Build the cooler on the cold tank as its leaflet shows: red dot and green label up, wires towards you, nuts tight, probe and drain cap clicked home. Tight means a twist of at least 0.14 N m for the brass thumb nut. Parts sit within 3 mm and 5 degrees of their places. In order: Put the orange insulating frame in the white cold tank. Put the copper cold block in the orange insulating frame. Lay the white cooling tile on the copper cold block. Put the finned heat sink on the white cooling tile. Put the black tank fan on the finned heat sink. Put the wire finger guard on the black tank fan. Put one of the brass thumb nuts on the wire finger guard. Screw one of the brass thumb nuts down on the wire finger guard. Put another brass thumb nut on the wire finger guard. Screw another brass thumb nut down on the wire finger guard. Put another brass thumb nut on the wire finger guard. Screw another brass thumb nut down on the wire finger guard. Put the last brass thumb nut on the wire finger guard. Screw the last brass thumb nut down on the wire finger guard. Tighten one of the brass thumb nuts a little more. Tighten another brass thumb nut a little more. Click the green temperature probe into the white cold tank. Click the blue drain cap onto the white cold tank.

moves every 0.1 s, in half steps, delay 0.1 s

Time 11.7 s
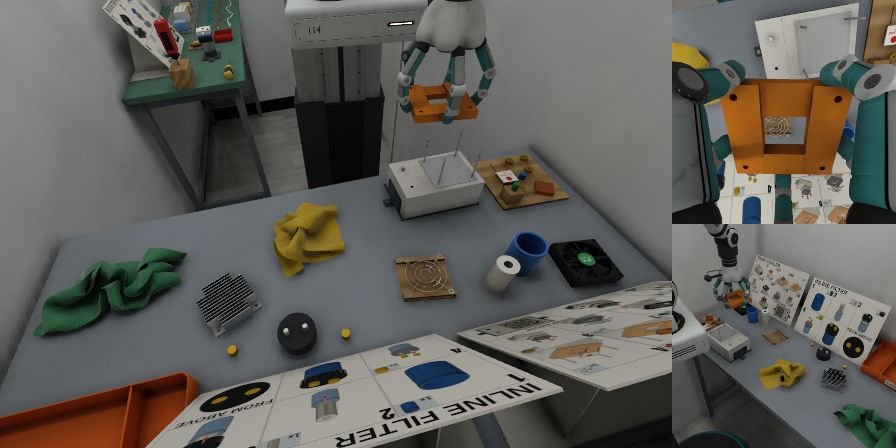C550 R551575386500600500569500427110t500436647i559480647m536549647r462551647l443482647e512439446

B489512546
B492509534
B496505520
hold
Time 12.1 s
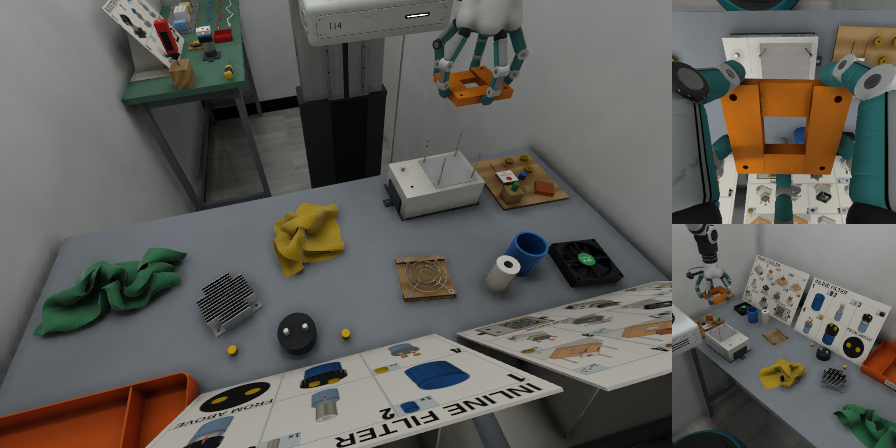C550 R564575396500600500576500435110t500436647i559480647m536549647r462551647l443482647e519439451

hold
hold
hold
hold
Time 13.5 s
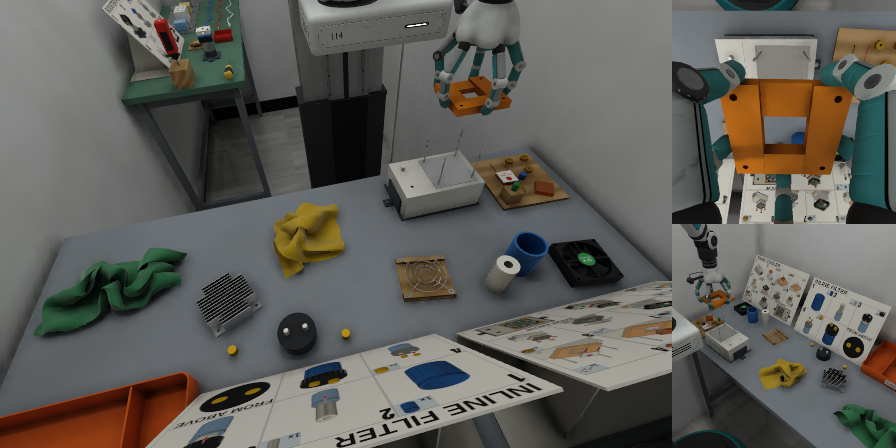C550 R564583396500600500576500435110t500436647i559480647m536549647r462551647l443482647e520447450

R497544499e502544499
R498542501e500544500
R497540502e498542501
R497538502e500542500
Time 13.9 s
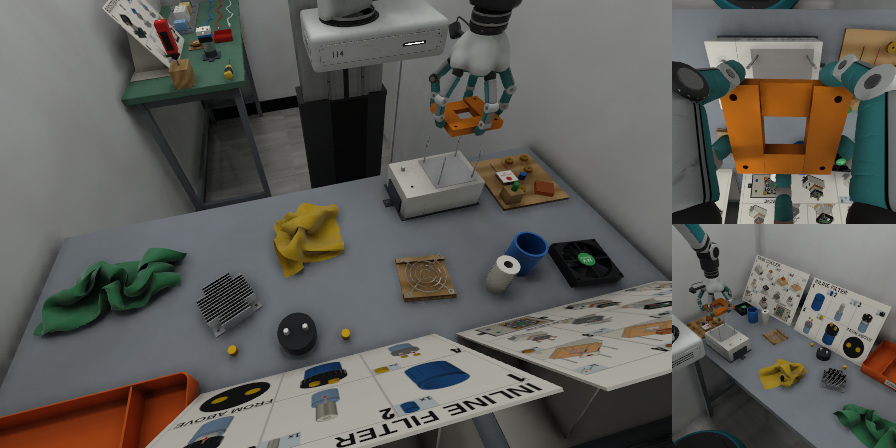C550 R564593395500600500576500435110t500436647i559480647m536549647r462551647l443482647e520456450

R498534501e498540504
R498526501e494540509
R498512501
hold
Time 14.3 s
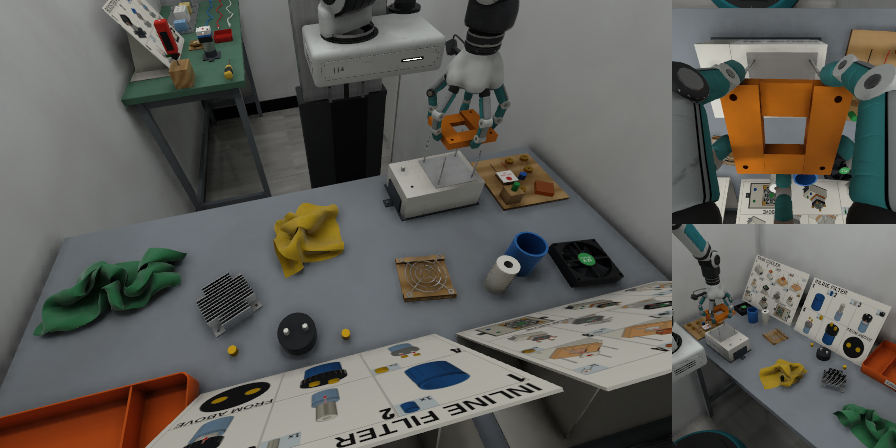C550 R564599395500600500576500435110t500436647i559480647m536549647r462551647l443482647e519463451

hold
hold
hold
R499500503t499506500i488509499l517508498
R503502505501498502500
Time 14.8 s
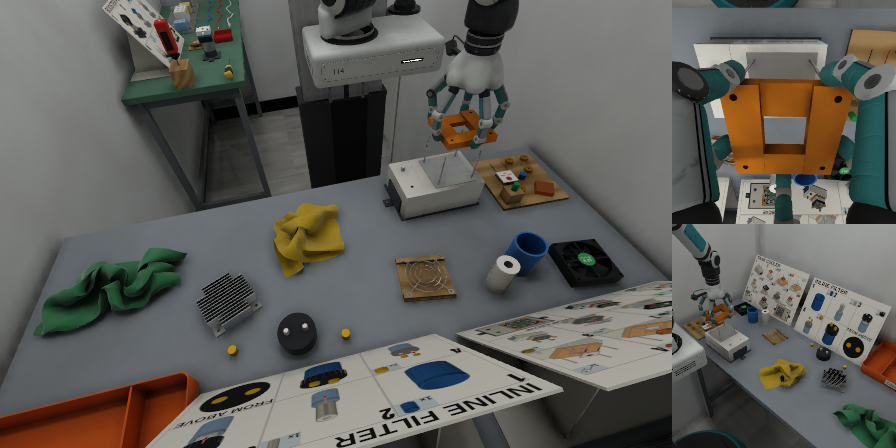C550 R564599395500600500576500435110t500436647i559480647m536549647r462551647l443482647e519463451

hold
R501500502
hold
hold
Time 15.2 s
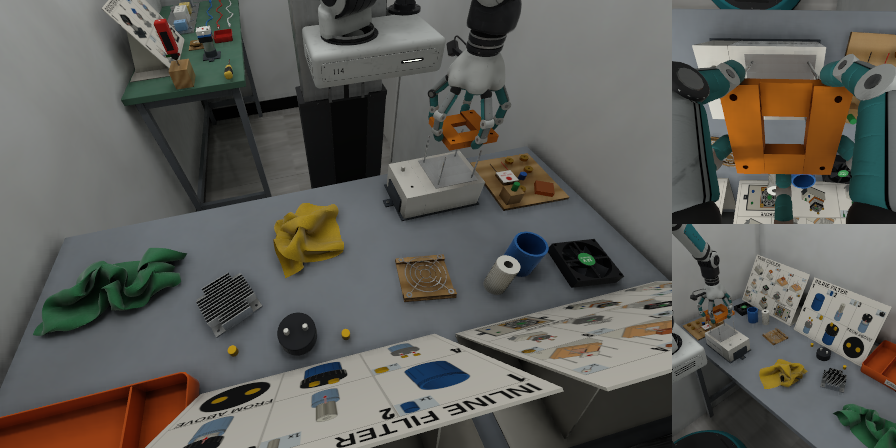C550 R565599396499600500576501436110t500436647i559480647m536549647r462551647l443482647e520463451

R493510500497500499500
R488520500
R488526500
R489526502
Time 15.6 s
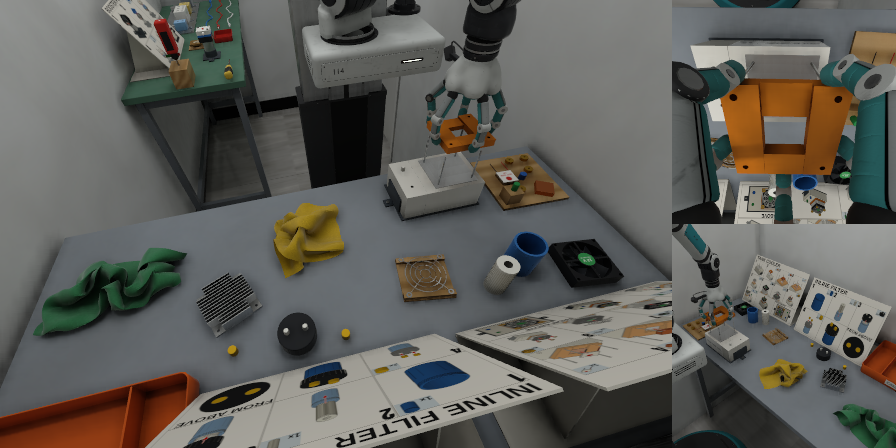C550 R563603396499600499576500435110t500436647i559480647m536549647r462551647l443482647e521464449

R492520503
R496512500
R497508499
R498508501
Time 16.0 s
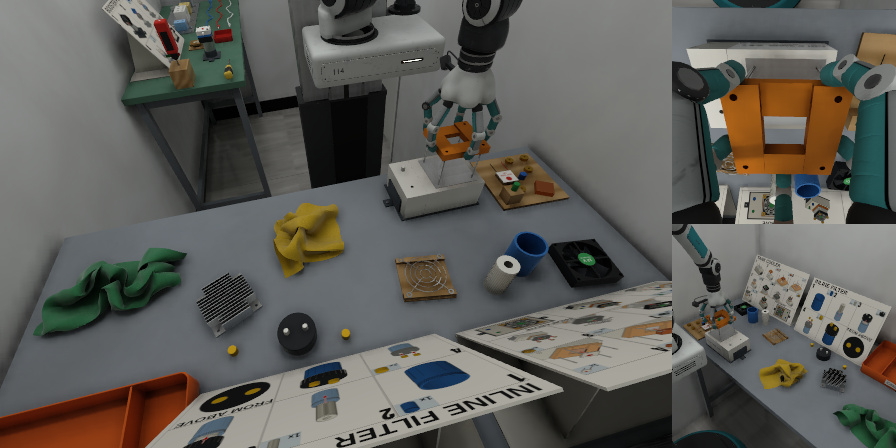C550 R563606396499600499576500435110t500436647i559480647m536549647r462551647l443482647e523465446

R498506501
hold
hold
hold
R498518501
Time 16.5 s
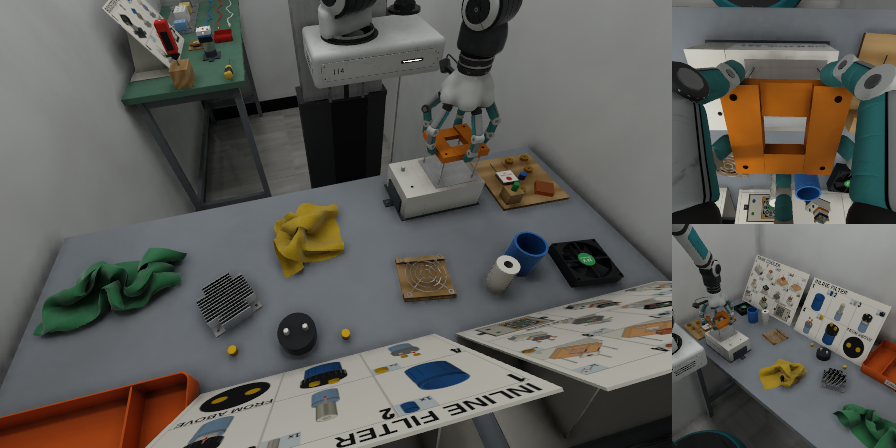C550 R563607396499600499576500435110t500436647i559480647m536549647r462551647l443482647e523465446

R498540501
R498550501500498500500
R497550499
R498548501
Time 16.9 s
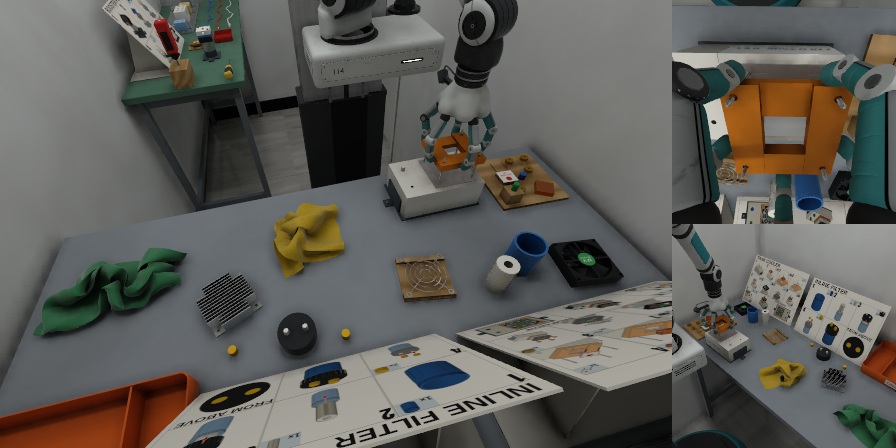C550 R563616396499600499577500436110t500436647i559480647m536549647r462551647l443482647e529468439

R498542501t499506500m487487499l516509498
R498530501
R496520500
hold
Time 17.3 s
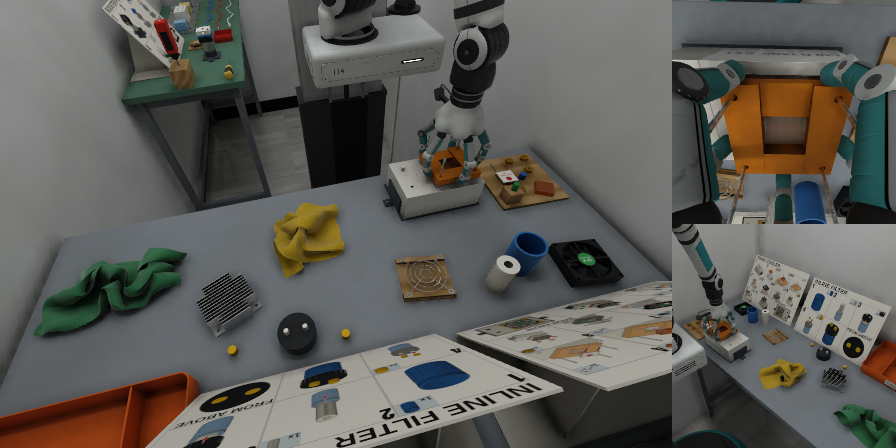C550 R563624396499600499577500436110t500436647i559481647m536550647r462551647l443482647e533472433

R498502501t499506500m487486498
Rt499506500
Rt499506500
Rt499504500i491506500m491490499r509490500l512507499
Rt500501500i497502500m497496500r503497500l504502500
Rt500499500i501500500m500501500r500501500l499500500
hold
Rt500499500i501500500m500501500r500501500l499500500
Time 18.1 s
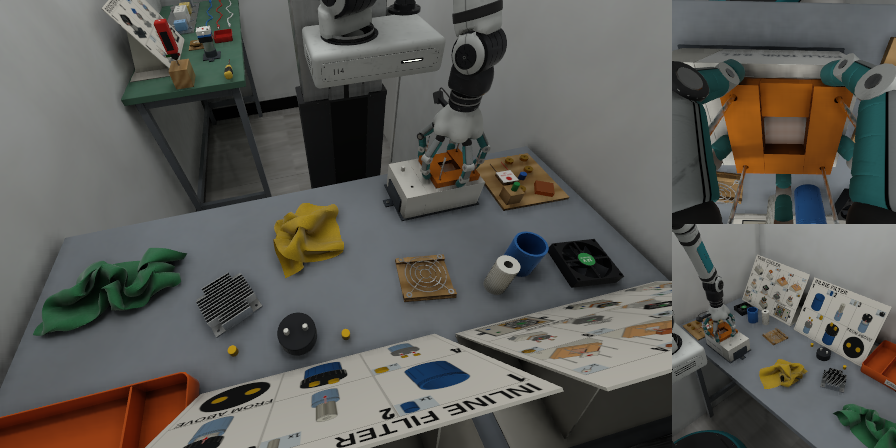C550 R563625396499600499577500436114t500434647i560480646m537551647r461553647l441481647e534472433

Rt500499500i501500500m500501500
Rt500497500i503500500m502502500r498502500l497499500
Rt500494500i507498500m505506500r497505500l492498500
Rt500496500i506499500m504505500r497504500l492497500
Rt500499500r499502500l495498500
Ri501500500
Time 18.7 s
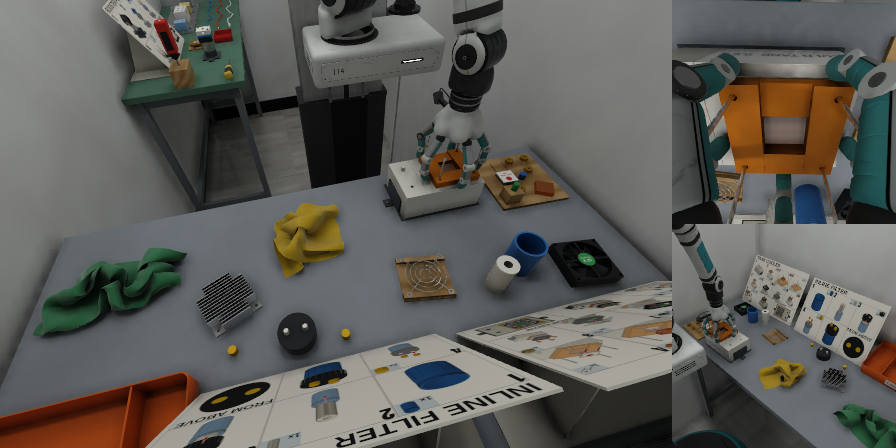C550 R563625396499600499577500436124t500429647i566478647m541556647r458557647l434479647e534472433

hold
R497494502
R497476502
R498454501t500502500i498501500m500499500r501499500l501500500
R500432500500504500500t500506500i495502500m498496500r503496500l504502500
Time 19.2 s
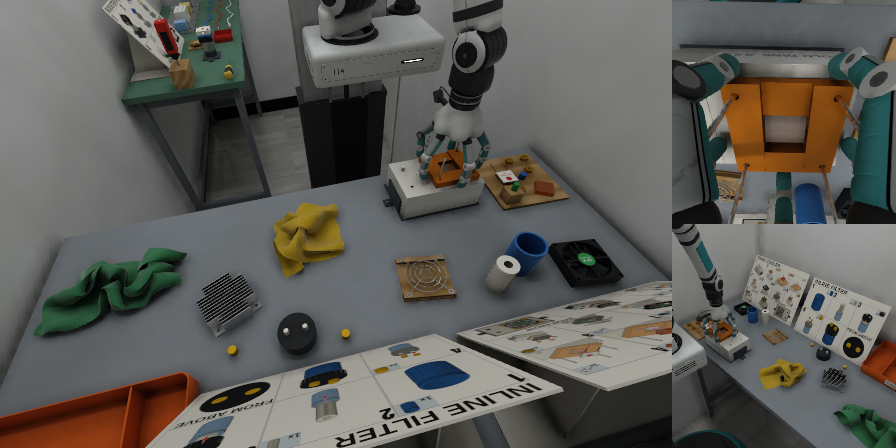C550 R563622396499600499577500436124t500430647i567478647m541557647r458557647l434478647e531470436

R502420499500508500500t500509500i492503500m496494500r505494500l507503500
R508412495500514500500t500510500i490503500m494492500r506492500l510503500
R520412490500518500500i489503500m493491500r507491500l511503500
R537426479500518500500t500505500i489503500m493491500r507491500l511503500
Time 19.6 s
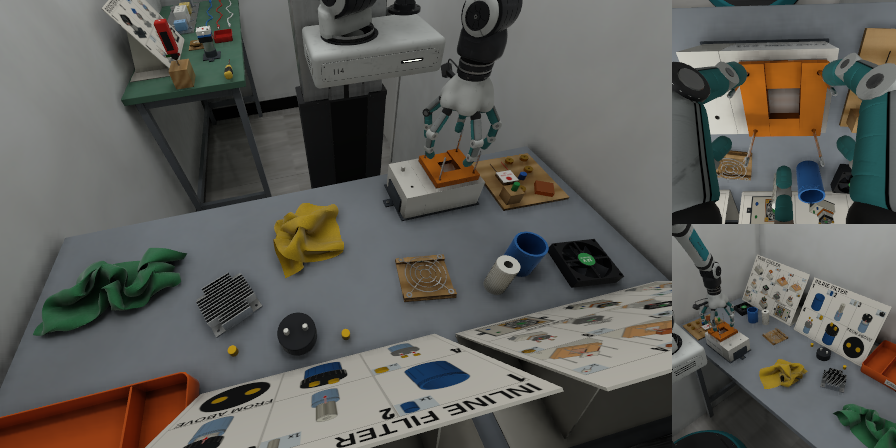C550 R564605395499600499572500430106t500440647i558481647m536550647r464550647l442481647e522464448

R555448468502520499500t500504500i489504500m493491500r507491500l511504500
R567484460502522499500t500505500i489504500m493491500r507491500l511504500
R573516459500522500500t500507500i489504500m493491500r507490500l511504500
R576536464499522498500t500509500i489504500m493490500r507490500l511504500
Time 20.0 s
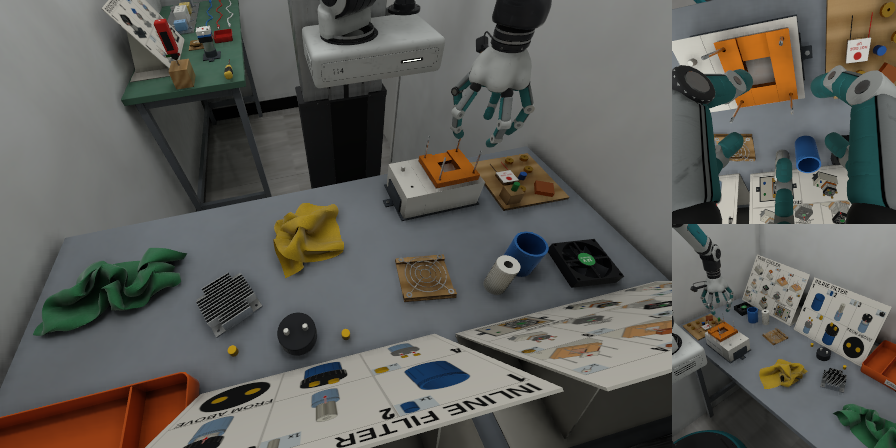C550 R577597388499600500560500420084t500446647i545486647m528539647r472539647l455485647e528467443

R577542473499522498500t500510500i490503500m493490500r507490500l511503500
R578544484499522498500t500511500i495501500m497495500r503495500l505502500
R578544496499522498500t500511500i496501500m497496500r503496500l504501500
R579544509499522498500t500504499i494502498m496494498r504494498l507502498
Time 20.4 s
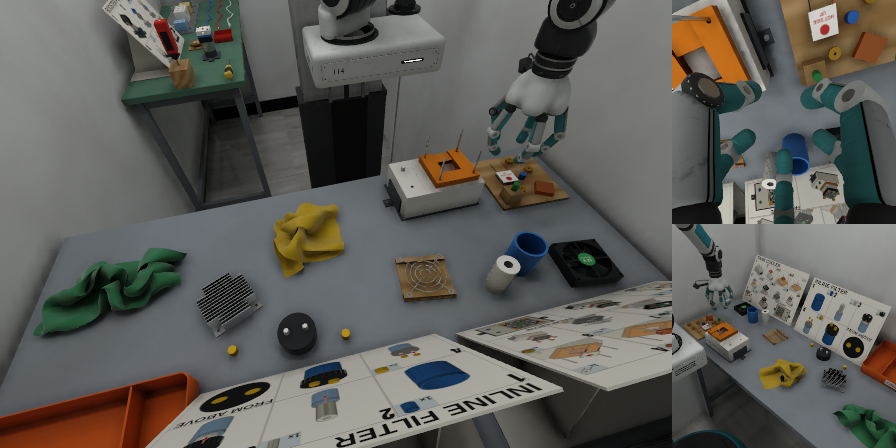C550 R594606382499600500546500411060t500459647i535489647m522530647r478530647l465489647e542475433

R580544518499522498500t500513495i480507492m487482492r513483492l521507492
R577542525501520497500t500503500i500500501m500500499r499500500l501500500
R573542530501520497500t500506498i495502498m497496498r503496498l505502498
R569544530499518498500t500497503i510497504m506509504r494508504l490497504
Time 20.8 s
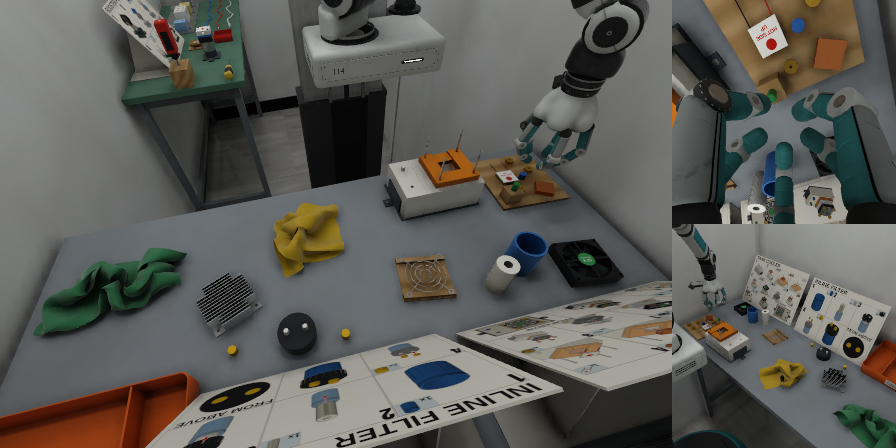C550 R611616386499600500532500405040t500468645i525492644m515521644r484521644l475492644e554484431

R561546530499516498500t500498501
R543544520499512498500
R524536511
R509520506501502497500m501501500
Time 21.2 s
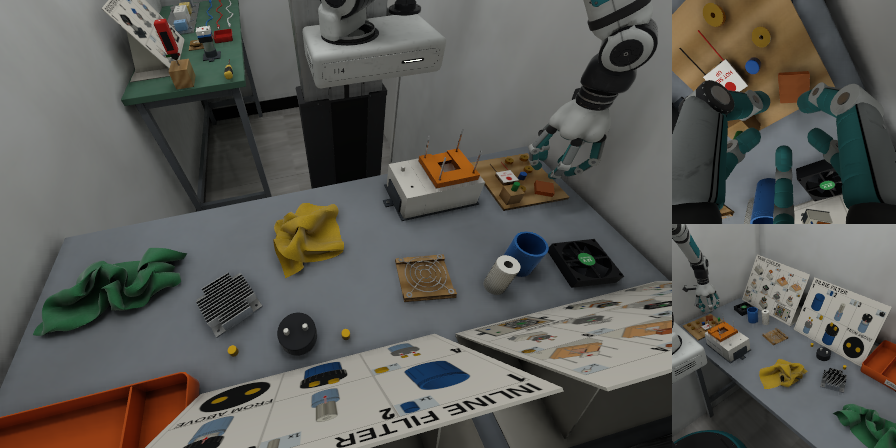C550 R623626390499600499522500402051t500466646i532490647m520527647r480527647l468490647e563491430

hold
hold
hold
R497498499500460500500
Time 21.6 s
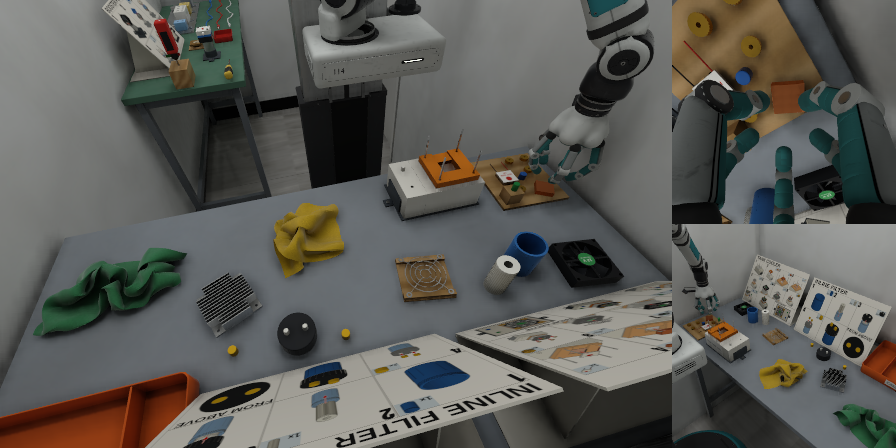C550 R624628391500600500521500402052t500466646i533490647m520528647r480527647l468490647e564492430

R499498498500418500500
R499498498500400500500
R500498500500400500500
R498498501498400501500
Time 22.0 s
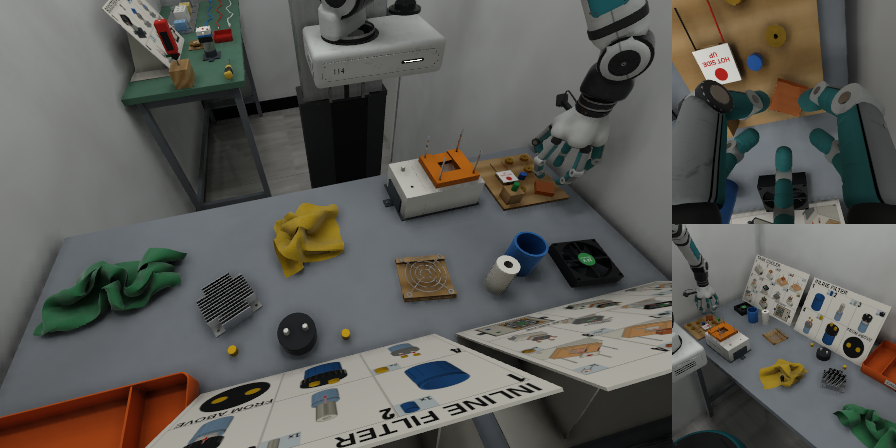C550 R624628390500600500570500429052t500466646i533490647m520528647r480527647l468490647e564492429

R498498501498400501500
R497496499500400500500
R499496498500400500500
R499498498500400500500
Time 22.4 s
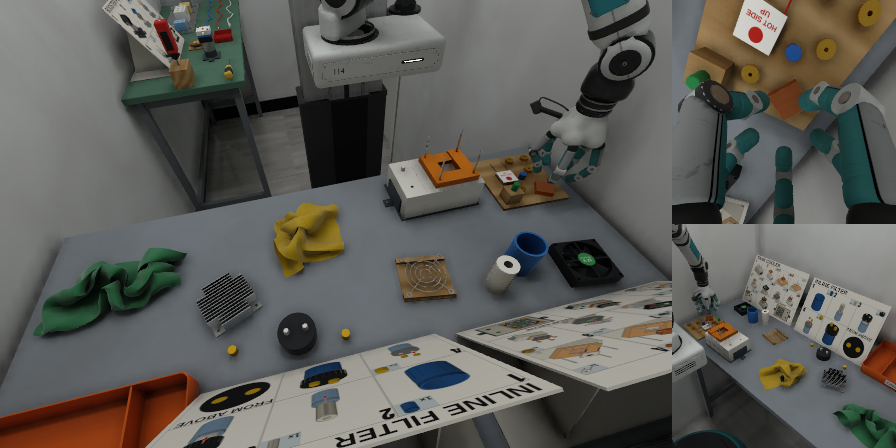C550 R624628390500600499600500495052t500466646i533490647m520528647r480527647l468490647e564492429

R500498500500400500500
R499498498500400500500
R497498499500400500500
R497498499498400501500
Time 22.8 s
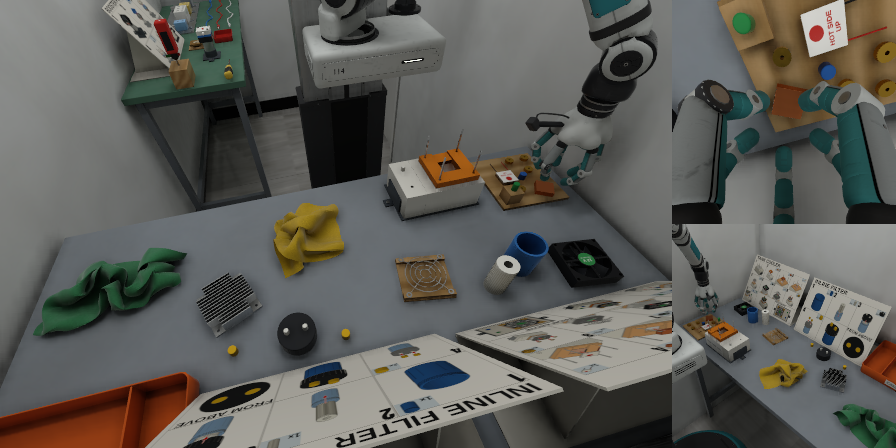C550 R625628389500600500577500563052t500466646i533490647m520528647r480527647l468490647e564493429

R498498501498406501500
R498498501500440500500
R498498501
hold
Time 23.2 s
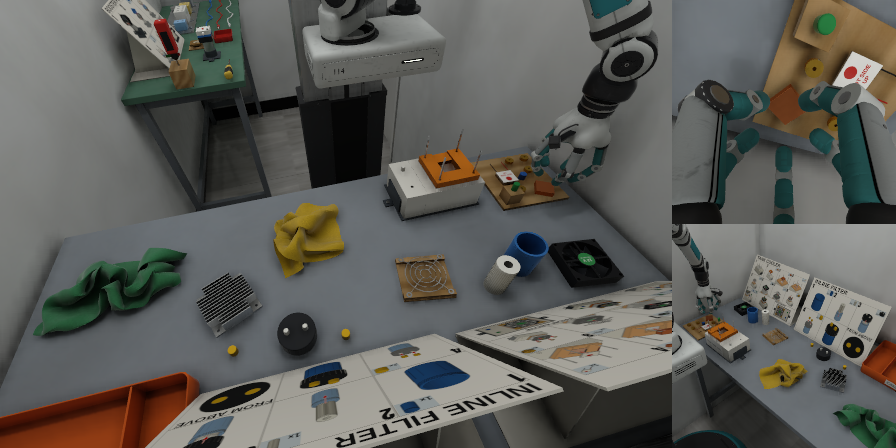C550 R625628389500600500534500594052t500466646i533490647m520528647r480527647l468490647e564493429

hold
R500520507500500500500
R503542512
R504552514
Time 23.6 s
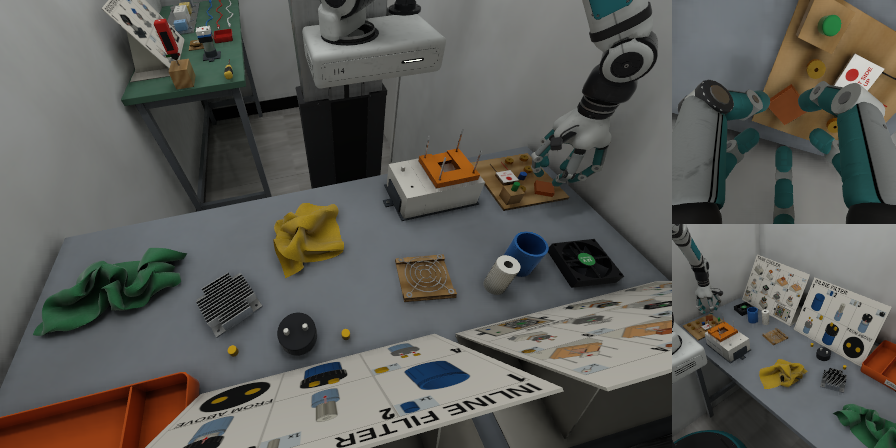C550 R625631390500600500533500594052t500466646i533490647m520528647r480527647l468490647e566495428

R502548511499498498500
R500538507
R498524504t500501500i498500500m499499500r502498500l502501500
R498510501t500505500i494502500m497496500r504495500l506502500
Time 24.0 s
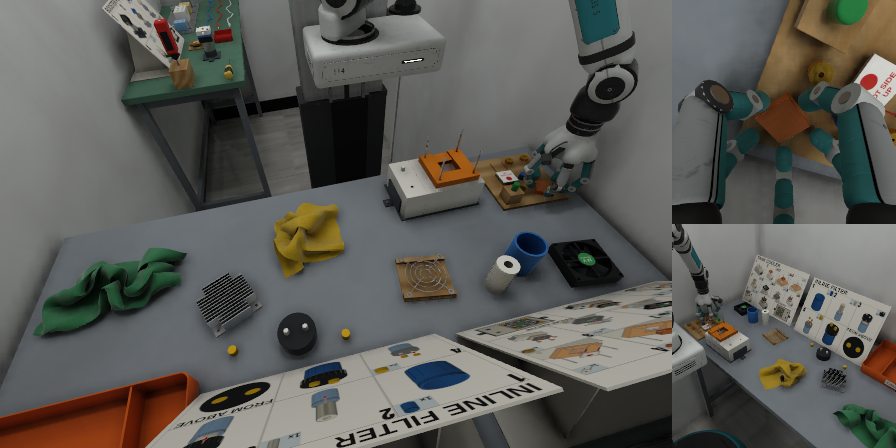C550 R626640392500600500533500595052t500466646i533490647m520528647r480527647l468490647e569500427

Rt500508500i491503500m495493500r505493500l509503500
Rt500510501i489503500m494491500r506491500l511503500
Rt500506501i495502500m495493500r499500500l506502500
Rt500502499i495501498m498497498r503496498l504501498
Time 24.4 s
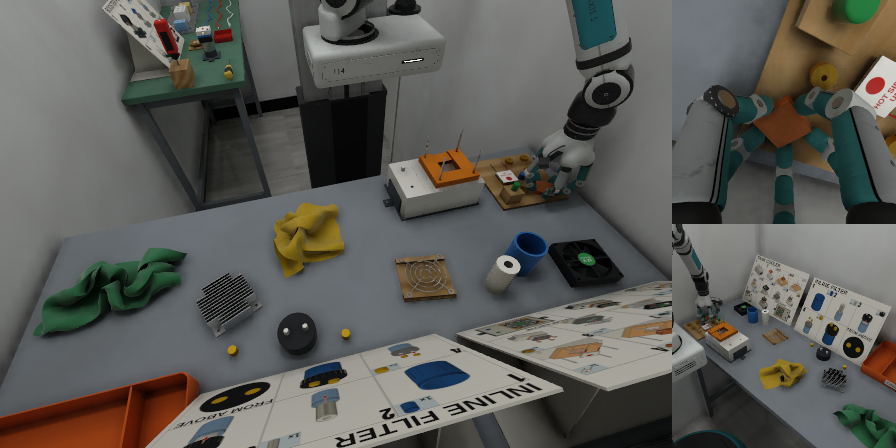C550 R626641392500600499533500595041t500471648i527491648m517524648r484523648l475492648e569500427

Rt500505496i491503495m495493495r506491495l508502495
Rt500509495i486504493m493489493r509487493l513504493
Rt500510495i486504493m493488494l513504493
hold
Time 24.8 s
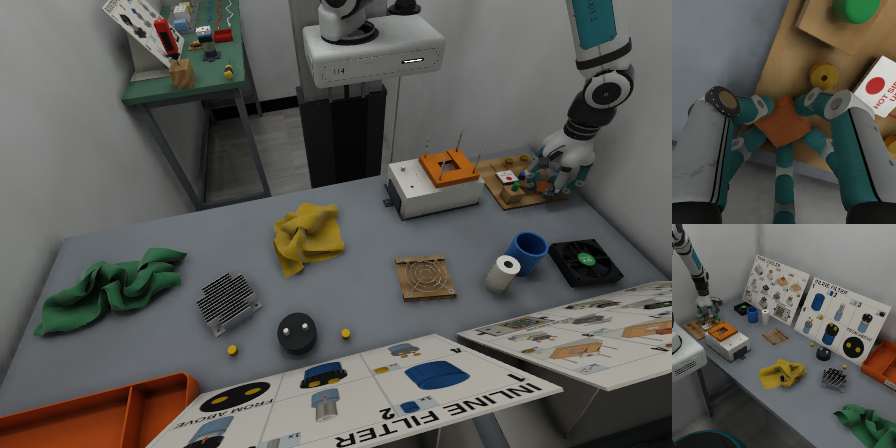C550 R626642392500600499533500595039t500471647i527492647m515523646r485522647l475492647e570501427

Rt500509496m495489495
Rr506488494l512503494
hold
R497490502
R494462501500498500500
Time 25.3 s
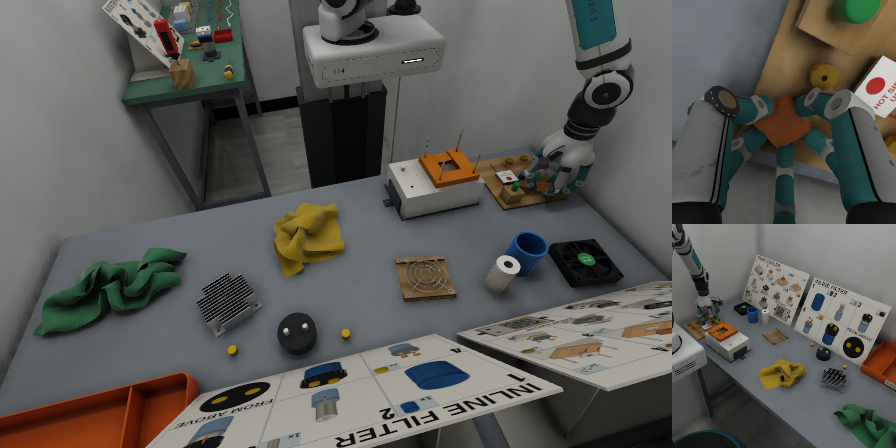C550 R626642392500600499533500595039t500471647i526492647m515523646r485522647l475492647e569500427

R488428503500496500500
R467402504500488500500
R444394505500480500500
R421402502500474500500
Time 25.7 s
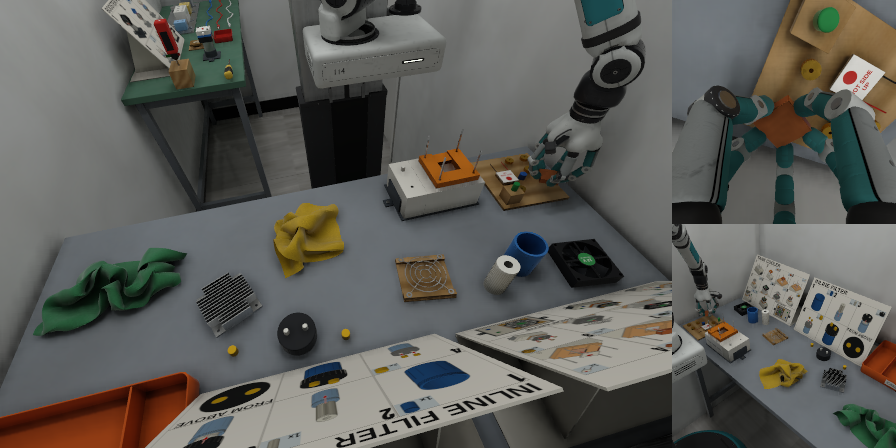C550 R621626392500600499527500596039t500471647i526492647m515523646r485522647l475492646e559487432

R406414505500472500500m496489495r505488495
R395426507498470501500
R390434505499468503500
R384442504501470502500
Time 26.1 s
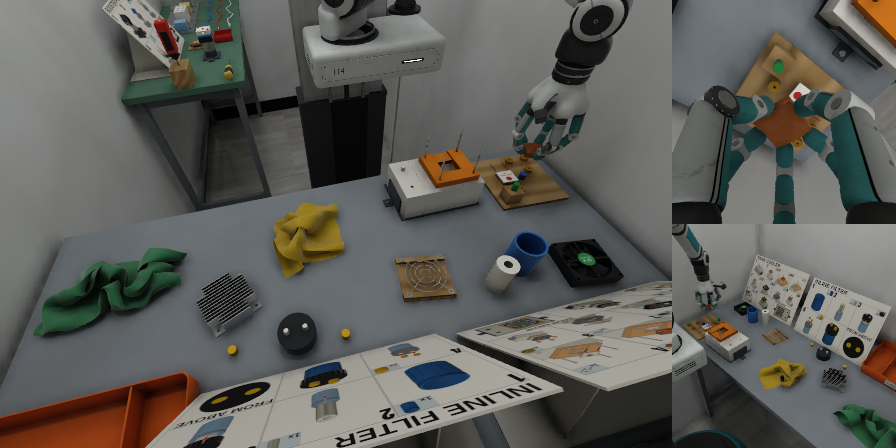C550 R601609393501600499506501600039t500471647i526492647m516523646r485522647l475492646e541472439

R383448505501470502500
R378456505499472503500
R379470507499474503500m497489496r504488495l512503495
R395504507500478500500
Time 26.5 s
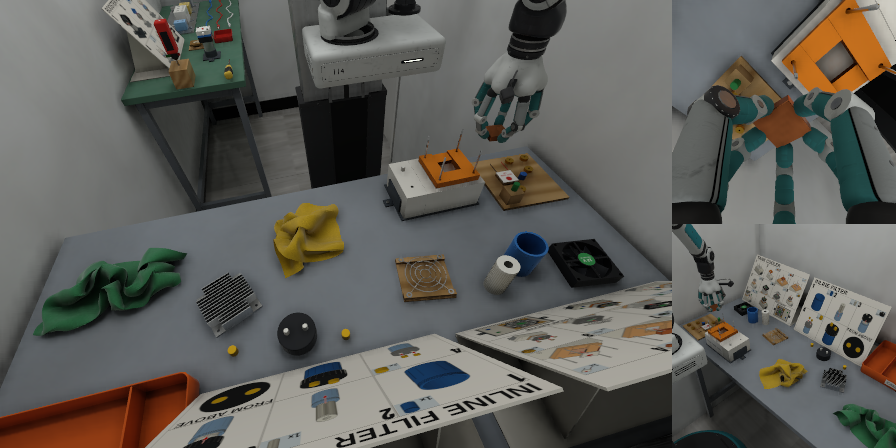C550 R577599394501600499485501599039t500471647i526492647m516522646r485522647l475492646e523464449

R422538504500484500500
R458562500499492503500
R485570498
R497570499
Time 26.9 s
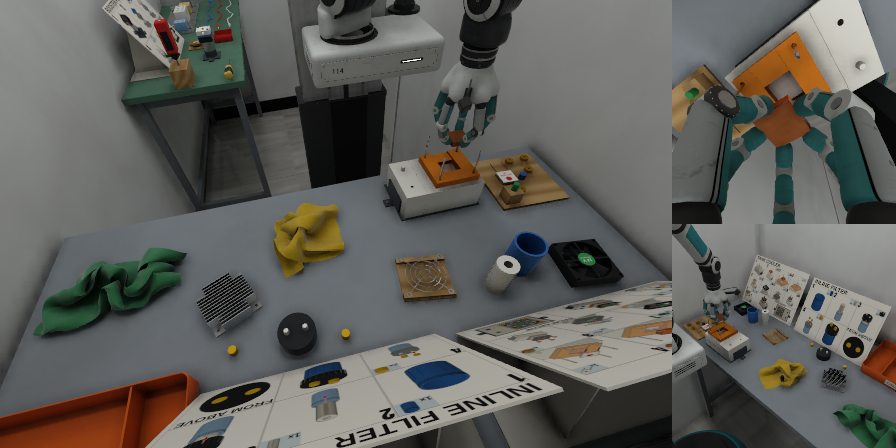C550 R563608395501600499475501597039t500471647i526491647m516522646r484522647l475492647e525466444

R497560499
R497534502
Rt500510495i486504493m498489495
hold
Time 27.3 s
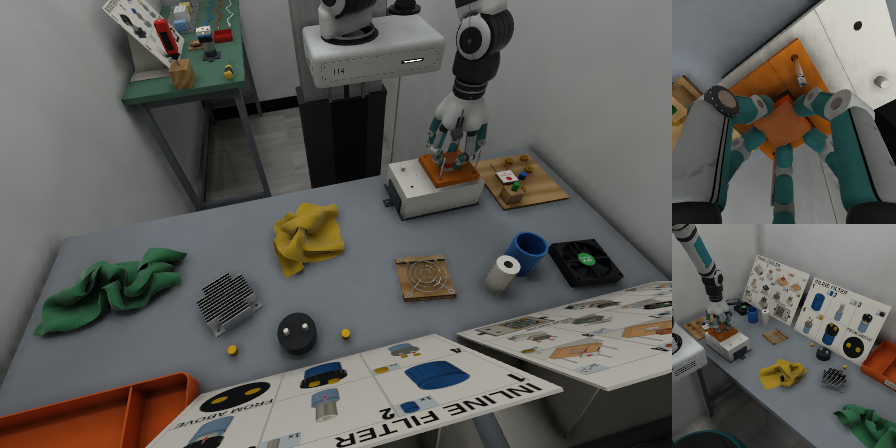C550 R563619395500600499475501597039t500471647i526491647m516522646r484522647l475492647e530469437

hold
R497504502
R497510502499498498500
hold
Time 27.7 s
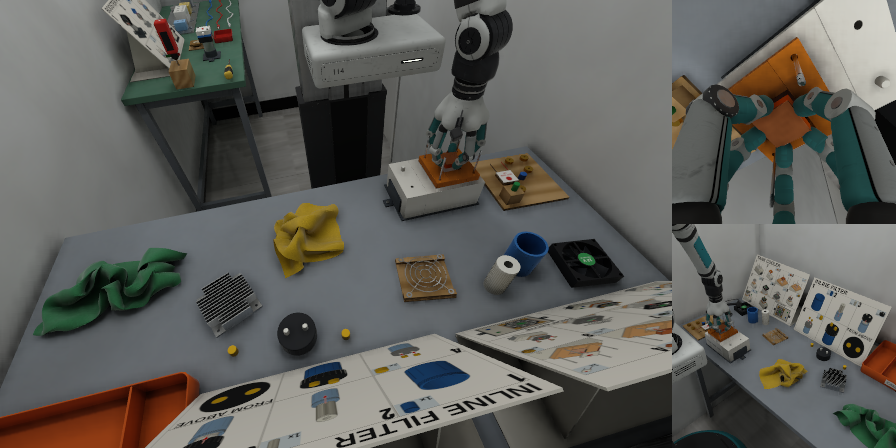C550 R563619395500600499475501597039t500471646i526491647m516522646r485522647l475492647e530469437

Rm499489497r503489496
R498498501
hold
hold
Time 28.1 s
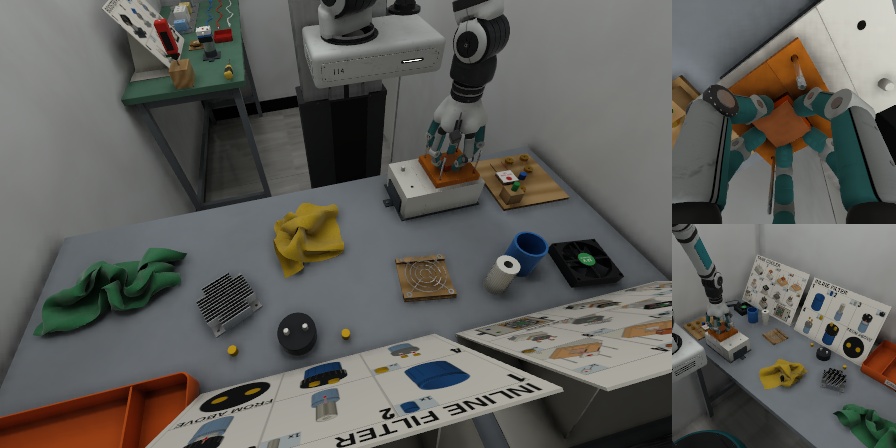C550 R563620395501600498475502597039t500471646i526491647m516522647r484522647l475492647e531470437

hold
R498498501502500499500
hold
R498502501502502499500
R498504501
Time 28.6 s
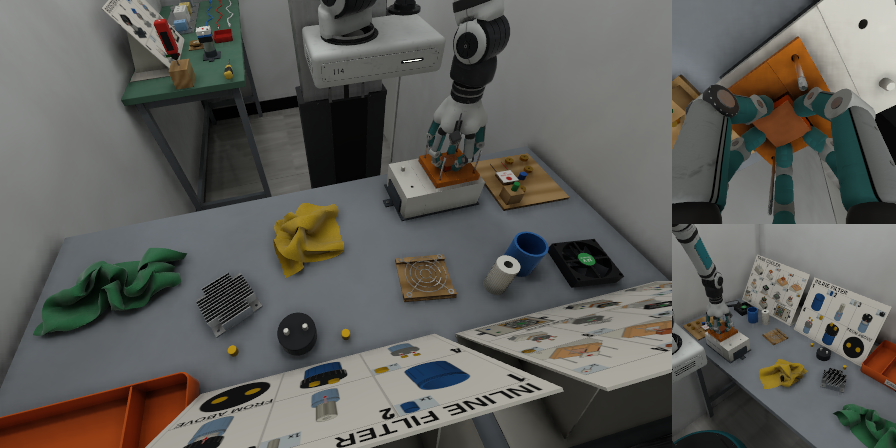C550 R563620395501600499475501597039t500471646i526491647m516522647r484522647l475492647e531470436

R497502499
R497502499t500508497i489503496m498492497r502491497l510503496
Rt500503499i496501499m500497499r501497499l503501499
Rt500499500i500499500m501500500r500500499l500499500
Ri501499500m501500500r500500499l499500500
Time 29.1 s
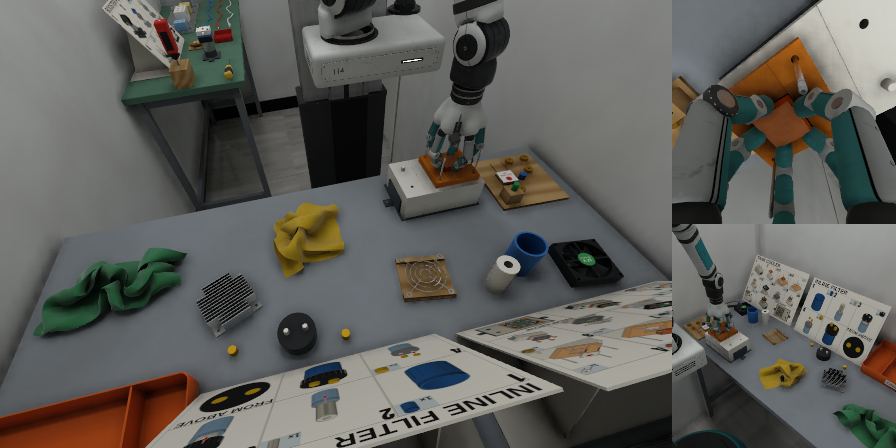C550 R563621395501600499476501597041t500470646i527492647m516523647r484523647l475492647e531470436

Rt500499500i501499500m501500500r499500500l499499500
Rt500499500i501499500m501500500r499500500l499499500
R498502501t500497500i504498501m503502500r498502500l497498500
Rt500497500r497503500l496498500
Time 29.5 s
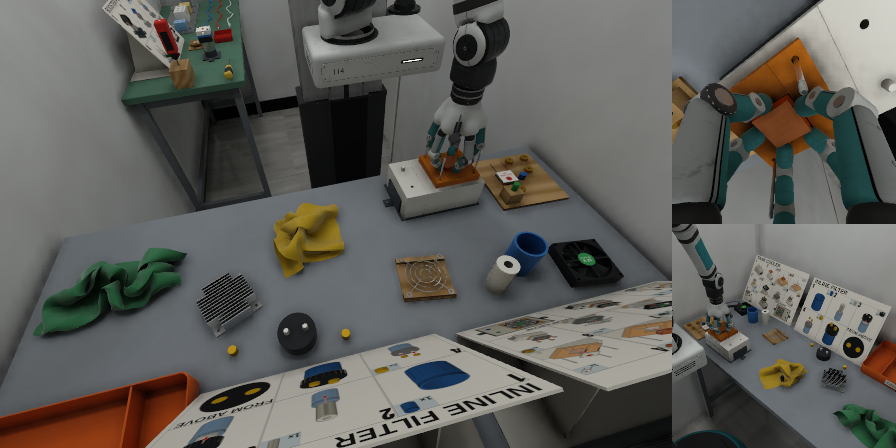C550 R563621395501600499476501597044t500468646i528491646m517524647r484523647l474491646e531470435

Ri505498500m503502499
Rt500498500i505498501
Ri505498501m502502500r497503501l498499501
Rr496503501
Rm502501501
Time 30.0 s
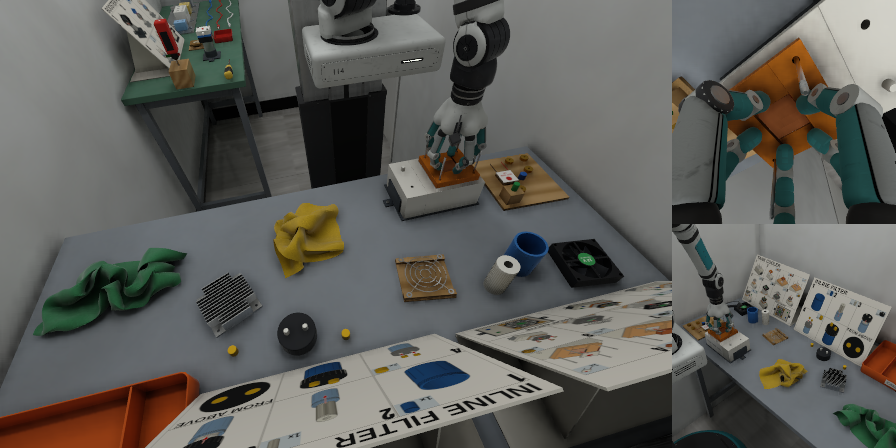C550 R564621395501600499476501597049t500465646i531490646m519526646r482525646l471490647e531470435

Rt500501500i503498502
Rt500502500
R497498502t500503500
R497472502r498501501l499500500
R496440500r499500501l500501500
R497420502i499501500m499499500r501499500l501501500
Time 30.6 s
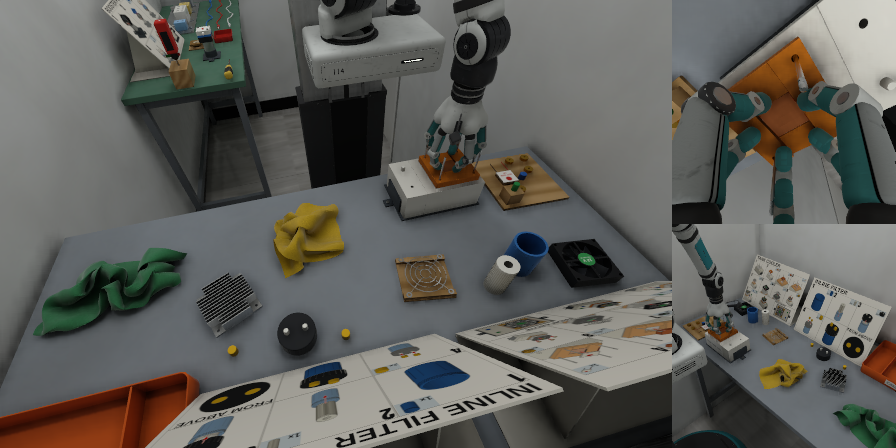C550 R564617395501600499476501597050t500468646i533488648m520527647r480527647l470490647e528468440

R500420504i498501499r502498500
R530436514501500502500t500499500m499500500r501500500l499500500
R563454524r500500499
R577478529
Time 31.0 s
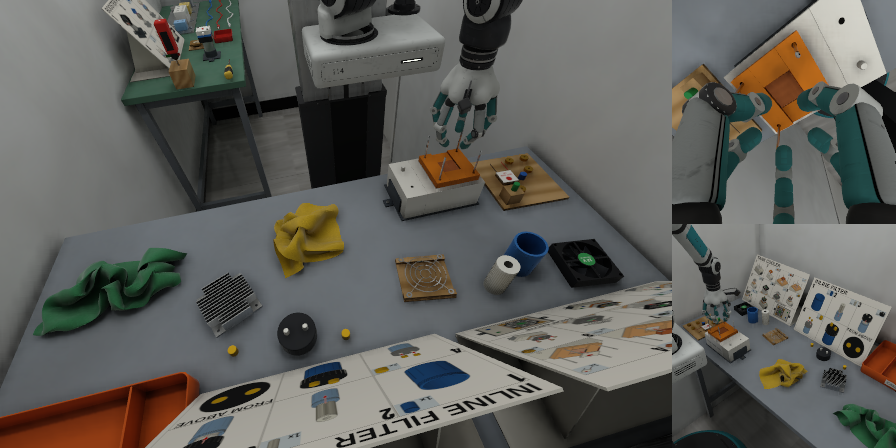C550 R568602397501600499476501597049t500468646i532489647m519526647r481526647l470490647e523464449

R569498527
R539504518
R511502507
hold
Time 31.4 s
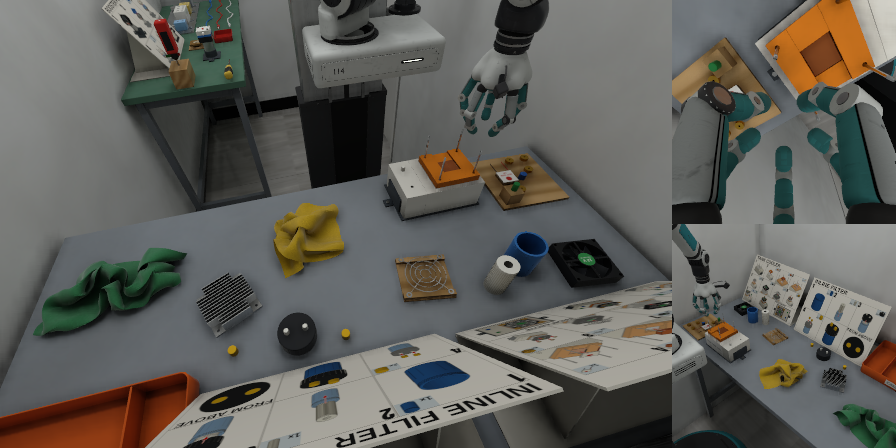C550 R580601401500600500476500597049t500467646i531489647m519526647r480526646l469490647e527465449

hold
R497498499500500500500
Rt500499500i501500500m501501500l499499500
Rt500491503i512497503m505507503r495507503l487496503
